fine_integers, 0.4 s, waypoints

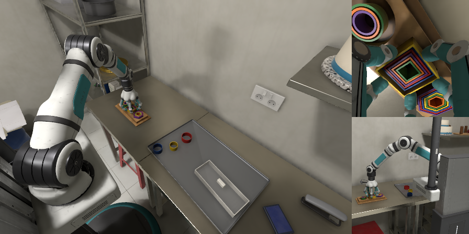R 501 461 845, 0 0 -100, 4 -100 0, 63, tips 0 -40 147, 35 -12 146, 23 32 146, -23 32 146, -37 -12 146. Base. Camera 140 -377 1595, 49 54 -69, 76 -65 3
50059,46054,84525,-31386,-604,8,6303,0,-3995,14653,3541,-1183,14577,2316,3181,14623,-2297,3183,14630,-3687,-1249,14612,0,0,0

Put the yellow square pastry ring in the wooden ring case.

50139,46055,83914,-31384,-605,6,4837,0,-3317,14464,3044,-1075,14459,2316,2581,14423,-2297,2583,14430,-3007,-1109,14419,-2,0,1
